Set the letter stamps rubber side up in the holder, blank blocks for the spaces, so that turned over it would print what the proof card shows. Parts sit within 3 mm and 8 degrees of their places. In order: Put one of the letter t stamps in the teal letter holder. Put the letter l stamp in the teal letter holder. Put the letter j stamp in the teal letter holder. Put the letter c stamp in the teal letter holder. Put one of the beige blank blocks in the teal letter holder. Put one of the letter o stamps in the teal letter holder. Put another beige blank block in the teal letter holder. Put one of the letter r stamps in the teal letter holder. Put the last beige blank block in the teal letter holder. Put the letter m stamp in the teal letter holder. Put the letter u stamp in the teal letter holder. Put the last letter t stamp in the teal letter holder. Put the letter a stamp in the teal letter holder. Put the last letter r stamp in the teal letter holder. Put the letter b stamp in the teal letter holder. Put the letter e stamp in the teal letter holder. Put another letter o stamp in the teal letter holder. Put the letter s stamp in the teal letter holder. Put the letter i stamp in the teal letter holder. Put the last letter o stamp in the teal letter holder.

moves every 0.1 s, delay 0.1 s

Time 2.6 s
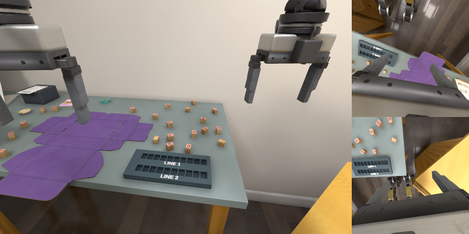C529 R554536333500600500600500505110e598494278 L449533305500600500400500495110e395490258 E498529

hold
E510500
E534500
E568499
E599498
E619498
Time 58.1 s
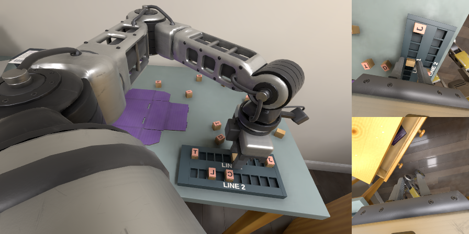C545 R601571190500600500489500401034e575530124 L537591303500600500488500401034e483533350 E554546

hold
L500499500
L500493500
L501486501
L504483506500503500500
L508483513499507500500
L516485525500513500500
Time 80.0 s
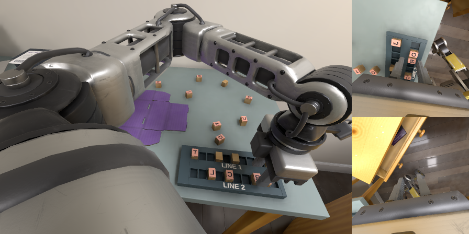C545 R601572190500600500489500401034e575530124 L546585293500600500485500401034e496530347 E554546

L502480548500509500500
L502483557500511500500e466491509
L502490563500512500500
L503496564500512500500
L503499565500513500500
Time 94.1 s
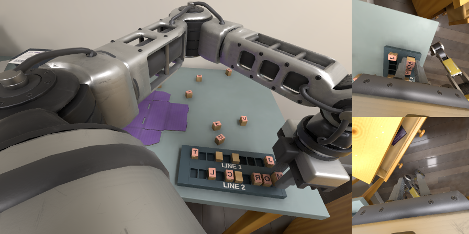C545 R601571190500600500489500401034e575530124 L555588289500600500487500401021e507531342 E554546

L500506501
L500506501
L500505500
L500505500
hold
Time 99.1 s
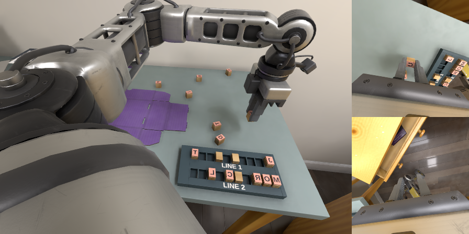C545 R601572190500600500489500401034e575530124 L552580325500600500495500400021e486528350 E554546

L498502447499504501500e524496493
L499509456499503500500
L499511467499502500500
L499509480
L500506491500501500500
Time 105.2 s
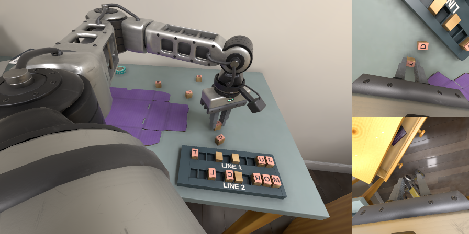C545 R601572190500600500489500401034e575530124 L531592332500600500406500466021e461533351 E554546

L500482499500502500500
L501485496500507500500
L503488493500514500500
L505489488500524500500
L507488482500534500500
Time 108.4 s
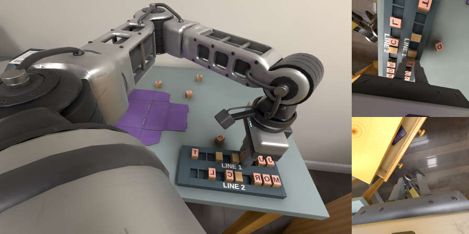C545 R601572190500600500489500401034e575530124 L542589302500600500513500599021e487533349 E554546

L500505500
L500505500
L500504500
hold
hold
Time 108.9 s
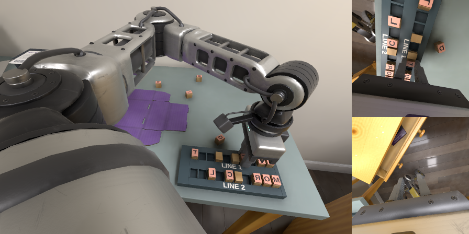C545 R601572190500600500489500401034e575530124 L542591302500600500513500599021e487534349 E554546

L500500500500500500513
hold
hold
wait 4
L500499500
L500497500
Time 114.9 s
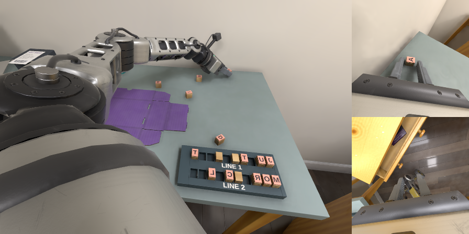C545 R601572190500600500489500401034e575530124 L556593411580556522527499404034e462545350 E554546

L504502501
hold
hold
hold
L500500500500500500466
hold
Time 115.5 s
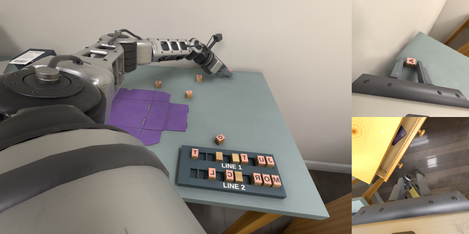C545 R601572190500600500489500401034e575530124 L558594411580556522527500404034e464546350 E554546

hold
hold
L500499500
L500497500
L500493499
L499489496
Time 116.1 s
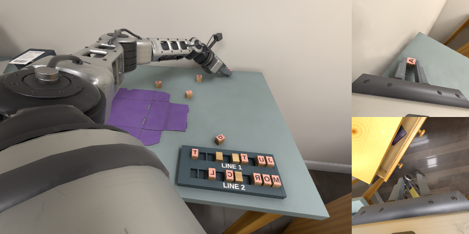C545 R601572190500600500489500401034e575530124 L558593411580556522527500404021e463545350 E554546

L497487491
L495487483
L493489474
L491493466500499500500e472481497
L489496459
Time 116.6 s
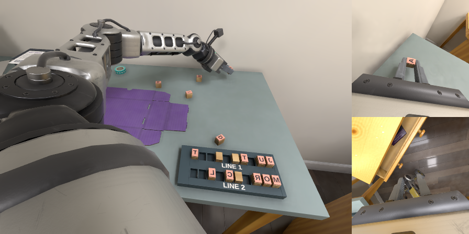C545 R601572190500600500489500401034e575530124 L555587402580556523528500404021e456540350 E554546

L488498453
L488499450
L488499450
L488499451
L488500454
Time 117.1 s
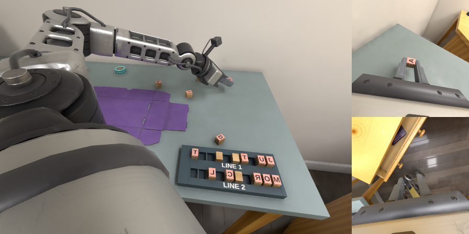C545 R601571190500600500489500401034e575530124 L549586377580556523528500404021e440533346 E554546

L490502459
L492506466
L494509474500499500500
L496512483
L498512491
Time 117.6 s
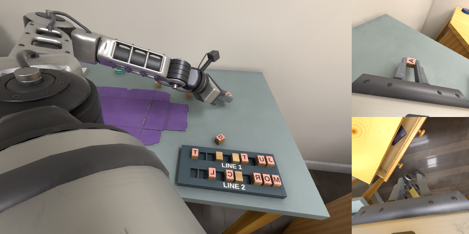C545 R601571190500600500489500401034e575530125 L544589358579556524529500404021e433534342 E554546

L499510497
L500507499
L500504500
hold
hold
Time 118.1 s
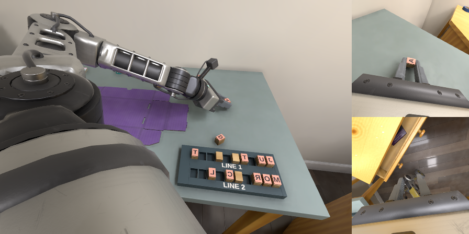C545 R601571190500600500489500401034e575530124 L544592357579556524529500404021e433534342 E554546

hold
L500501501
L500502501
L500503500
L500503499
L500503500
L500502500
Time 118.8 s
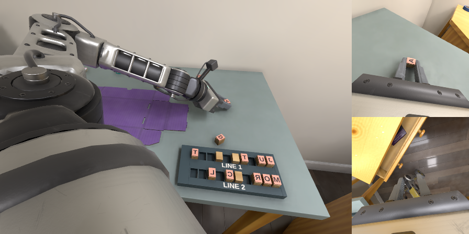C545 R601571190500600500489500401034e575530124 L544593358579556524529500404021e434534342 E554546

hold
hold
L500500500500500500513
L499499500
L497497499
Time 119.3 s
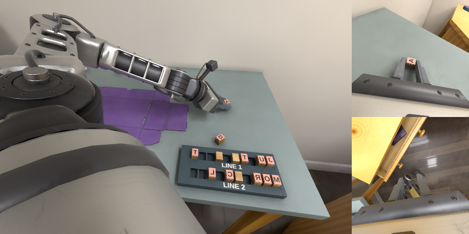C545 R601571190500600500489500401034e575530124 L544594358579556524529500404034e434535342 E554546

L494495498
L490493497
L487491497
L488491497499499503500
L492493498499499506500
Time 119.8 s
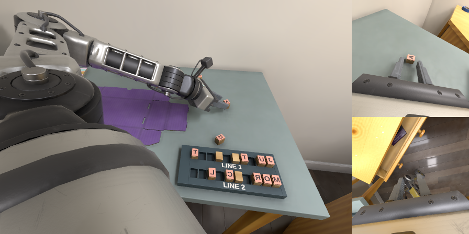C545 R601571190500600500489500401034e575530124 L539590356578557524530500405034e428533339 E554546

L498496500497500511500
L502498501495500515500
L505499501493500520500
L505499501493500524500
L506499500492501527500
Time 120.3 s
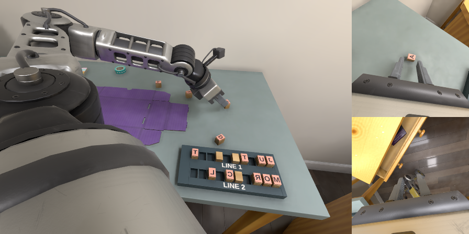C545 R601571190500600500489500401034e575530124 L539588357557580518530500405034e437533344 E554546

L506499500491501528500e549495519
L506498501492500528500e552492516
Re500502500 L505498502493499526500e552492511
L504499501493500523500
L503499501494500519500
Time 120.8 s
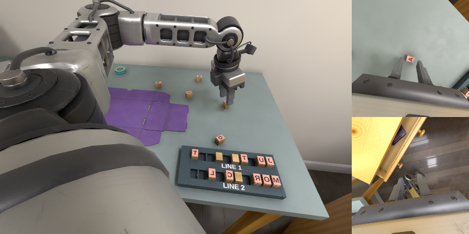C545 R601572190500600500489500401034e575530124 L542588357514599504529500404034e463530351 E554546

L502499501497500513500
L501499500498500508500
L500499500499500504500
hold
hold
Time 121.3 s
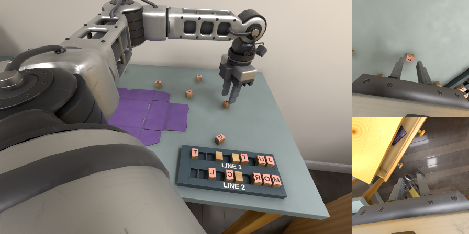C545 R601571190500600500489500401034e575530124 L543587357500600500529500404034e471529352 E554546

L501506501500498500500
L501512501500497500500
L500515501
L500513501
L500509500
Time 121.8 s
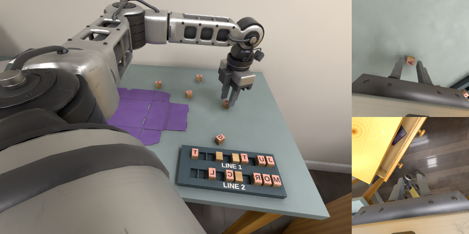C545 R601571190500600500489500401034e575530124 L543592358500600500532500405034e472531352 E554546

L500505500500500500466
hold
L500500500
hold
L500498500
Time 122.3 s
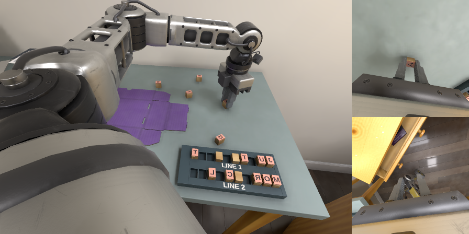C545 R601571190500600500489500401034e575530124 L543594358500600500532500405021e472531352 E554546

L500490500
L500481500
L500479498
L499480495500501500500
L497481486500504500500
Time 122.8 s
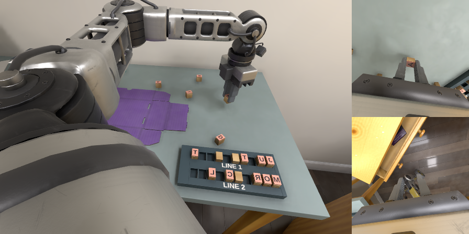C545 R601571190500600500489500401034e575530124 L543585357500600500531500405021e471529352 E554546

L494480474500506500500
L491482459500509500500
L488486447500512500500e493493500
Re500500500 L486492440500514500500e499493499
L486497437499515500500e505495499
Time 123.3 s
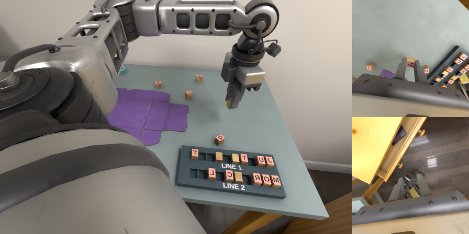C545 R601572190500600500489500401034e575530124 L538578334501600501513501401021e468526351 E554546

L486504437499515501500
L487507441499514501500
L489513450499511501500
L492515462499509500500
L495513477
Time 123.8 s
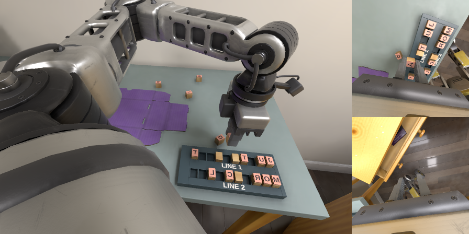C545 R601572190500600500489500401034e575530125 L533581308500600501492501400021e474526351 E554546

L498508489499502500500
L500503496500501500500
hold
hold
hold
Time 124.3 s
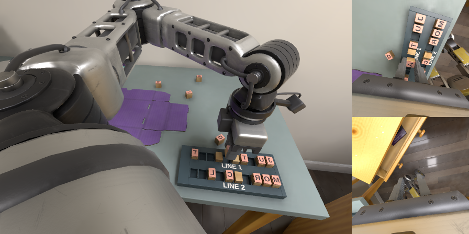C545 R601572190500600500489500401034e575530124 L532584303500600500488500401021e478527351 E554546

L500501501
L501503501500501500500
L501506501500502500500
L500506500
L500506500
L500506500
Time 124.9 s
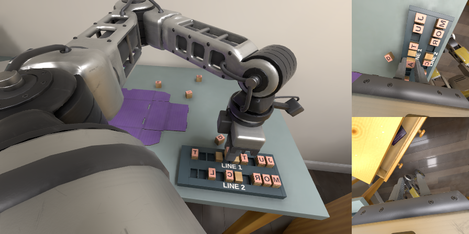C545 R601572190500600500489500401034e575530124 L532586304500600500487500401021e478529351 E554546

L500506500
L500506500
L500506500
L500506500
L500505500
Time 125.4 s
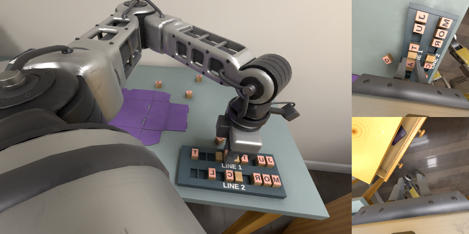C545 R601572190500600500489500401034e575530124 L532590303500600500487500401021e478530351 E554546

L500505500
L500505500
hold
hold
hold
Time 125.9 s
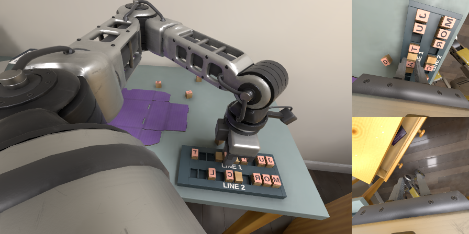C545 R601572190500600500489500401034e575530124 L532591303500600500487500401021e478531351 E554546

L500500500500500500513
hold
hold
hold
L500498500
L500494500
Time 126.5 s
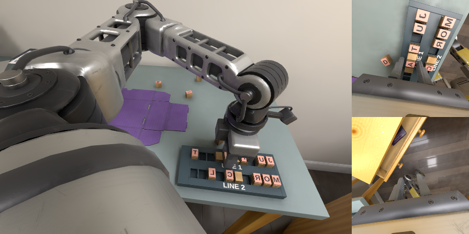C545 R601572190500600500489500401034e575530124 L532591303500600500487500401034e478531351 E554546

L500489501
L500486504500502500500e495490501
L499484509500504500500
L498481520500509500500
L498479533500514500500
